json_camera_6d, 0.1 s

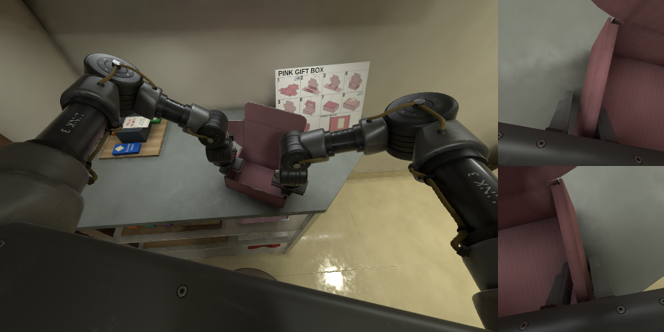R 146 89 712, 12 34 93, 92 31 -23, 24. L -62 16 761, 12 31 94, 92 31 -22, 24. Base. Head 11 54. Camera 651, 0 -58 -81
{"right": {"position": [0.146, 0.089, 0.712], "rotation": [0.363, -0.889, 0.278, 0.924, 0.305, -0.231], "gripper": 0.024}, "left": {"position": [-0.062, 0.016, 0.761], "rotation": [0.365, -0.898, 0.246, 0.923, 0.314, -0.223], "gripper": 0.024}, "base": [0.000, 0.000, 0.000], "head": [0.200, 0.948]}

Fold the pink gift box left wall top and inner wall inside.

{"right": {"position": [0.140, 0.087, 0.714], "rotation": [0.354, -0.894, 0.276, 0.927, 0.297, -0.228], "gripper": 0.024}, "left": {"position": [-0.069, 0.017, 0.761], "rotation": [0.355, -0.901, 0.249, 0.927, 0.305, -0.216], "gripper": 0.024}, "base": [0.000, 0.000, -0.002], "head": [0.198, 0.948]}
